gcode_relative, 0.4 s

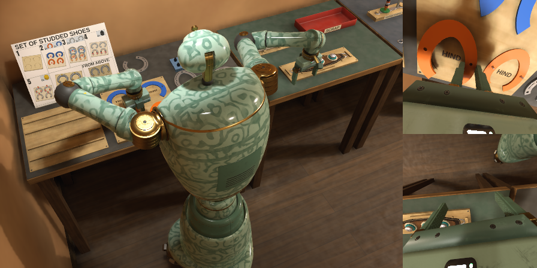R 170 -574 111, 0 0 -100, 0 100 0, 110. L 406 152 49, -1 -1 -100, 0 -100 1, 25. Base. Camera -747 494 1303, 56 -32 -77, -51 -86 -1

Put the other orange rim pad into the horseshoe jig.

T2 G91 G1 X0.9 Y0.1 Z-1.8 A0.0 B0.0 C0.0 S16.9
